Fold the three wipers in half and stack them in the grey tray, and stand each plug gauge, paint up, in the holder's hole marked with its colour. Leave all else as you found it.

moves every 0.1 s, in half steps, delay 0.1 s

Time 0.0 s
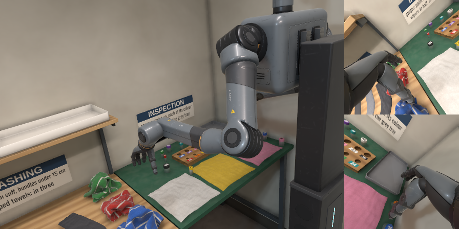C520 R605655614501600500442500582096t517487622i529606624m506607625r482607621e679584531 L459643474500600499558500419096t517513622i529394624m506393625r482393621e541585399

hold
Re511486514
Re523464538
R500500500e530450553
R501500504
R501506502498500501500
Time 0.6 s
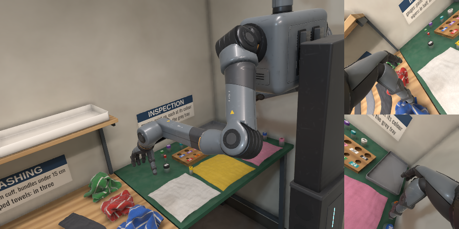C520 R604654613501600501442500582096t517487622i529606623m506607625r482607621e681582534 L459643473500600500558500419096t517513622i529394624m506393625r482393621e541585399

hold
hold
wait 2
R501506502 L500506500
R501518502e501516502 L500516500e500518500
R500532500e503534500 L501530502e500534500
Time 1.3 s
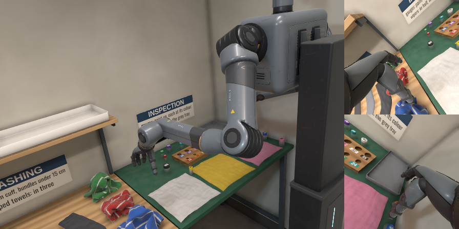C520 R604656614500600500442500582096t517487622i529606623m506607625r482607621e680582534 L459644474500600499558500419096t517513622i529394623m506393625r482393621e541585399

R500544500e502544499 L501542502e500544500
R503552500e496546498 L501552502e501544502
R502552499e496546498 L500552500e501544502
R499544498e499542498 L500544500e500542500
R497540500e500540500 L499540498e500540500
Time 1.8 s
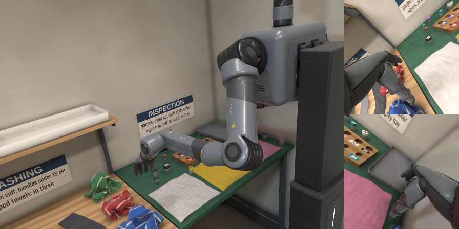C520 R604668613500600500442500582096t517487622i529606623m506607625r482607621e680593534 L459657474500600499558500419096t517513622i529394623m506393625r482393621e541596399

R500538500e500540500 L499540498e500540500
R500538500e500540500 L500540500e500540500
R500538500e502540499 L501538502e500540500
R500538500e500540500 L500538500e502540499
R500540500e500540500 L500540500e502540499
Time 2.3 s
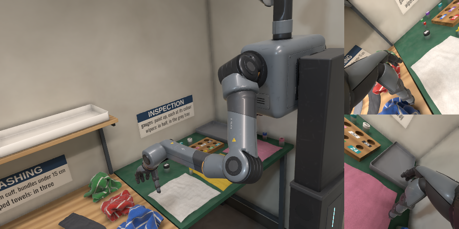C520 R604679613500600500442500582096t517487622i529606623m506607625r482607621e680604534 L459667474500600499558500419096t517513622i529394623m506393625r482393621e541607399

R500540500e500540500 L502540499e500540500
R500534500e503538500 L500534500e500538497
R500522500e507530502 L500522500e499534496
hold
R501500502500500500500
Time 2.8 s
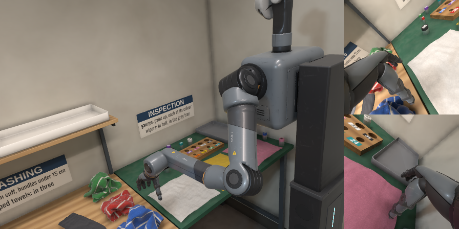C520 R604687613500600500442500582096t517487622i529606623m506608624r482607621e680614534 L459675474500600500558500419096t517513622i529394623m506393625r482393621e541617399

L504508502
hold
hold
Rm500499500
hold
Re492514486
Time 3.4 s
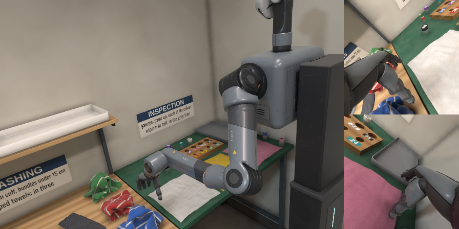C520 R604687614500600500442500582096t517487622i529606623m506608624r482607621e680614534 L459676474500600499558500419096t517513622i529394623m506393625r482393621e541617399

R500500500e477532467
Re465540457
Rm500499501e458540454
Re452538456
R500500500e447536457
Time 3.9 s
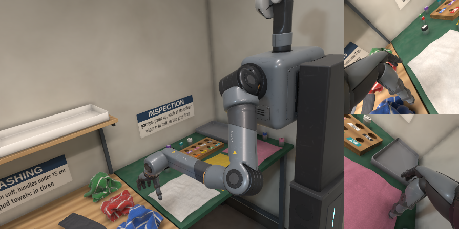C520 R604687614500600500442500582096t517487622i529606623m506607625r482607621e673621526 L459676474500600499558500419096t517513622i529394623m506393625r482393621e541617399

Rm500499500e441532459
Re443526465
hold
hold
hold
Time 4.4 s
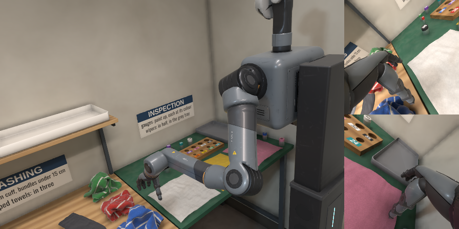C520 R604687613500600500442500582096t517487622i529606623m506607625r482607621e661628517 L459676474500600499558500419096t517513622i529394623m506393625r482393621e541617399

R499492498t500501500i500499500r500499500
R495480496t500506502i499494502r501493500
R487466490t500511502i499489501r501488500
R478456481t500515501i499486501r501489500
R463454465t500513500i499489500r501489500
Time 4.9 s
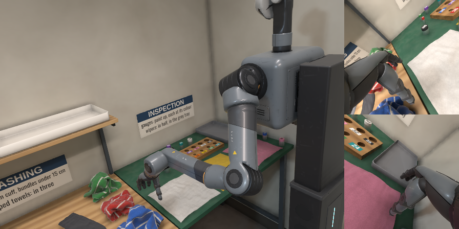C520 R602682612500600500442500582091t517495624i528597625m506607625r483598621e661628516 L459676474500600499558500419096t517513622i529394623m506393625r482393621e541617399

R449460453498498501500t500509500i499490500r501488500e478508471
R442470443t500510500i499490500r501488500
R439480443498498501500t500513500i499490500r501488500e490504477
R447488450t500512500i499490500r501489500e507500492
R457494457498498501500t500502500i500499500m500498500r499507500e501500492
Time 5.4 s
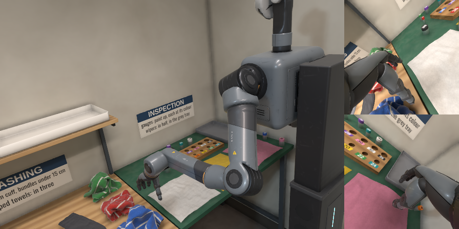C520 R588673599499600500441500581064t517514624i527581625m506607625r484580621e657630509 L459676474500600499558500419096t517513622i529394623m506393625r482393621e541617399

R470498470t501513498i500493499m500492500r499508500e494502489
R480500480t500501500i500496500m500496500r500496500
R490500490t500501500i500496500m500492500r501493500
Rt499497501m500490500
Rm500488500r500496499
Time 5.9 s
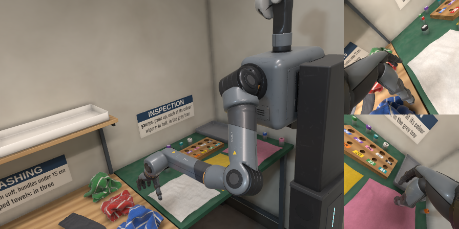C520 R582673593499600499441500580051t517519624i526574625m506599625r485578621e657630508 L459676474500600499558500419096t517513622i529394623m506393625r482393621e541617399

Rm500488500
Rm500488500r500497500
Rm500488500
Ri500499500
R499500498t501515497i499492498m500498499
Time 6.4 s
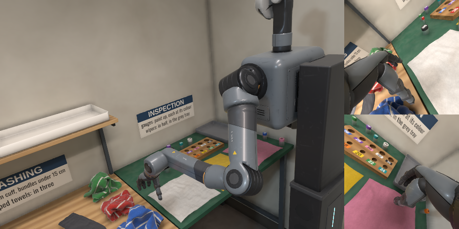C520 R582673593499600499441500580042t517519624i526574625m506580625r485574621e657630508 L459676474500600499558500419096t517513622i529394623m506393625r482393621e541617399

R494500495t500501500i500500499m500497500e504498502
R486500488t500498500i500502500m500496500e508498504
R475500476e509498506
R465500467e498502497
R455500457498498501500e490502493
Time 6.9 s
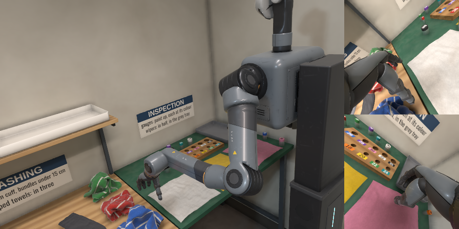C520 R578673589499600499441500580037t517520624i526574625m506574625r485574621e658630508 L459676474500600499558500419096t517513622i529394623m506393625r482393621e541617399

R446500448e494502499
R442500443e489502498
R442500443e487504502
R441498445500500503500e487502510
R441498445e488502517
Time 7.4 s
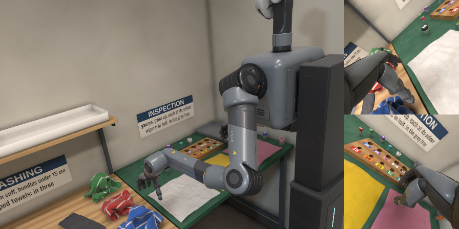C520 R563673575498600499440500580038t517520624i526574625m506574625r485574621e655631508 L459676474500600499558500419096t517513622i529394623m506393625r482393621e541617399

R441500445498498501500e483502518
R445502447e481502522
R451500452e482502523
R461500462e482502513
R472498473498498501500e487502510
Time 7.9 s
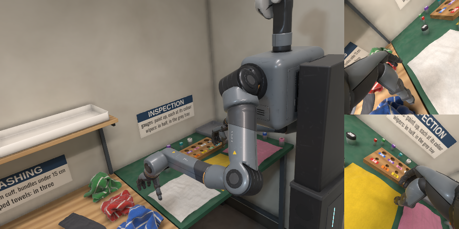C520 R549673561498600498440500580038t517520624i526574625m506574625r485574621e650631513 L459676474500600499558500419096t517513622i529394623m506393625r482393621e541617399

R482498483e493500510
R491500492e499500508
hold
hold
hold
Re508496521
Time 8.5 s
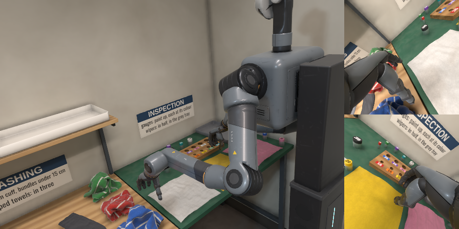C520 R545673558497600498439500579038t517520624i526574625m506574625r485574621e648631515 L459676474500600499558500419096t517513622i529394623m506393625r482393621e541617399

Re517490560
Re522480586
R501502502e518472594
Re513466593
R500500497e506462591
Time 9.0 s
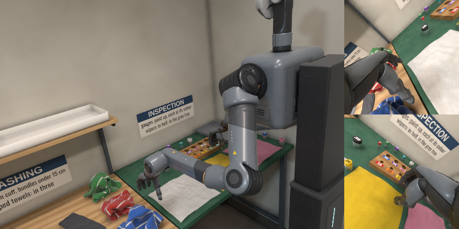C520 R545673558497600498439500579038t517520624i526574625m506574625r485574621e652627531 L459675474500600499558500419096t517513622i529394623m506393625r482393621e541617399

R500500497e501456587
Re494452585
Re487448580
Re483446573
R500500500e479442568
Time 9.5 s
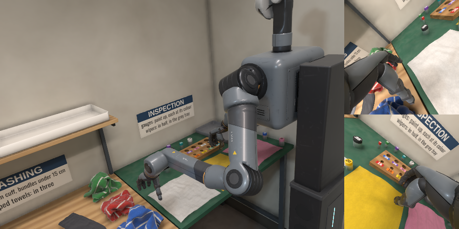C520 R545673558497600498439499579038t517520624i526574625m506574625r485574621e651616554 L459676474500600499558500419096t517513622i529394623m506393625r482393621e541617399

R502500499e474440565
R498500497e474454545 Lt500495501i499505501m500506500r501506500
R493500490e479482518 Lt500489502i499511501m500511500r501511500
R483500480 L500500500500498500500i499511501m500512500r501512500
R471498469 L502500499t500488500i499512500m500512500r501512500
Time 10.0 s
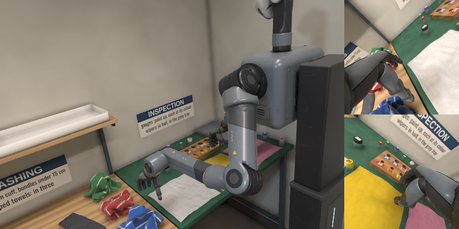C520 R544673557497600498439499579038t517520624i526574625m506574625r485574621e645604567 L459676474500600499558500419092t517508623i528400625m506399625r483399621e541617399

R462498456 L503500500502498499500t500489500i499512500m500512500r501512500
R453500445e446522481 L506502501502498499500t500490500i499511500m500512500r501512500
R449500439500498500500 L508502501502496499500t500489500i499511500m500512500r501512500
R447500437 L511502502502496499500t500488500i499511500m500512500r501512500
R451500435 L512504503502498499500t500490500i500505500m500505500r500505500
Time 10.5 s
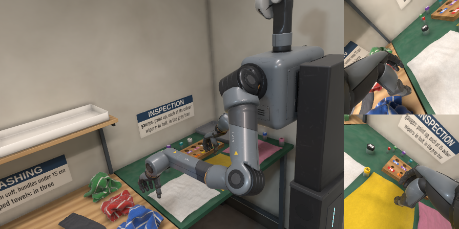C520 R534673545497600498439500579038t517520624i526574625m506574625r485574621e633609562 L460676474501600500560500420057t517491624i527418625m506417625r484418621e543617399

R451500432498500501500e441518465 L515504504502498499500t500498500i500505500m500505500r500504500
R452502433e442514466 L518504504500498497500t500498500i500502500r500502500
R452502433500498503500e443512461 L518506504500498497500m500501500
R454506432e442506463 L521508504503498498500t501488498i499507499m500503499
R457512433e441502462 L524512505t500498500i500501500m500501500
